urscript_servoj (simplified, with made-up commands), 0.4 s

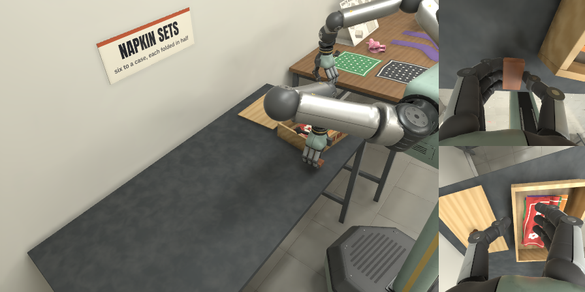R joints 123 15 -127 82 -68 35 -27, 606 -127 166, 0 -1 -100, -100 -1 0, 41, tips 0 -11 145, 23 47 146, 0 47 147, -23 47 146. L joints 115 49 -122 141 -69 0 -83, 350 217 48, 0 -1 -100, 16 -99 1, 30, tips 0 26 145, 23 -22 146, 0 -22 147, -23 -23 147. Torso joints 652. Base. Camera -194 1038 934, 64 -43 -64, -61 -79 -9
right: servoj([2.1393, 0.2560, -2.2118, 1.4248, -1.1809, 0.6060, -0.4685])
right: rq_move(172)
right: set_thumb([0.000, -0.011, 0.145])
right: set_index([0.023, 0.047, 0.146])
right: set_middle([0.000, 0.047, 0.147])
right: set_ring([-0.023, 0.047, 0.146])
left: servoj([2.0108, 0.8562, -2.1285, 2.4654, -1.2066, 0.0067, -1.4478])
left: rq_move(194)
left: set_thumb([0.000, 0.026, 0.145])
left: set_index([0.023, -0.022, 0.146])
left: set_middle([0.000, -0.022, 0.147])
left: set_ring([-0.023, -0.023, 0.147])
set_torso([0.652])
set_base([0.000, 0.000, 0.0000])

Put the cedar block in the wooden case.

right: servoj([2.1379, 0.2561, -2.2127, 1.4235, -1.1801, 0.6057, -0.4696])
right: rq_move(171)
right: set_thumb([0.000, -0.012, 0.145])
left: servoj([2.1344, 0.8249, -2.0417, 2.4636, -1.2451, 0.1960, -1.4135])
left: rq_move(224)
left: set_thumb([0.000, 0.013, 0.141])
left: set_index([0.023, -0.016, 0.145])
left: set_middle([0.000, -0.015, 0.145])
left: set_ring([-0.023, -0.017, 0.145])
